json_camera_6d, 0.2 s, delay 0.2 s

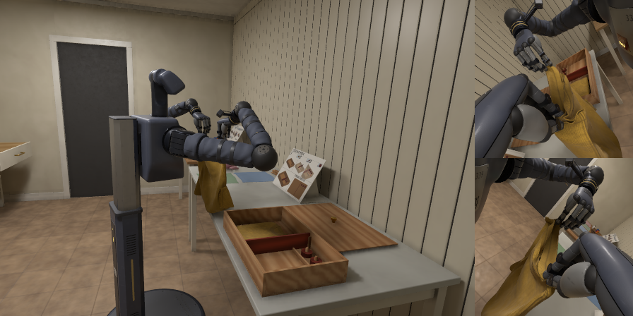R -82 -91 1368, -21 87 45, -52 -49 70, 0, tips 12 42 124, 21 46 124, 1 51 127, -12 47 122, -28 49 109. L -196 -131 1534, 14 99 -5, -54 12 83, 0, tips 14 -38 125, 21 -50 126, 3 -47 125, -12 -47 122, -28 -49 109. Base. Camera 605, 4 -98 -21
{"right": {"position": [-0.082, -0.091, 1.368], "rotation": [-0.829, 0.087, -0.552, -0.519, -0.488, 0.702], "gripper": 0.000, "thumb": [0.012, 0.042, 0.124], "index": [0.021, 0.046, 0.124], "middle": [0.001, 0.051, 0.127], "ring": [-0.012, 0.047, 0.122], "little": [-0.028, 0.049, 0.109]}, "left": {"position": [-0.196, -0.131, 1.534], "rotation": [-0.830, 0.086, -0.551, -0.541, 0.120, 0.833], "gripper": 0.000, "thumb": [0.014, -0.038, 0.125], "index": [0.021, -0.050, 0.126], "middle": [0.003, -0.047, 0.125], "ring": [-0.012, -0.047, 0.122], "little": [-0.028, -0.049, 0.109]}, "base": [0.000, 0.000, 0.000]}

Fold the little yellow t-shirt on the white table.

{"right": {"position": [-0.082, -0.091, 1.368], "rotation": [-0.829, 0.087, -0.553, -0.519, -0.488, 0.701], "gripper": 0.000, "thumb": [0.020, 0.077, 0.104], "index": [0.019, 0.027, 0.114], "middle": [0.005, 0.037, 0.119], "ring": [-0.012, 0.046, 0.122], "little": [-0.028, 0.049, 0.109]}, "left": {"position": [-0.196, -0.131, 1.534], "rotation": [-0.830, 0.086, -0.551, -0.541, 0.120, 0.833], "gripper": 0.000, "thumb": [0.021, -0.077, 0.104], "index": [0.019, -0.027, 0.114], "middle": [0.005, -0.037, 0.120], "ring": [-0.012, -0.047, 0.122], "little": [-0.028, -0.050, 0.109]}, "base": [0.053, 0.000, 0.000]}
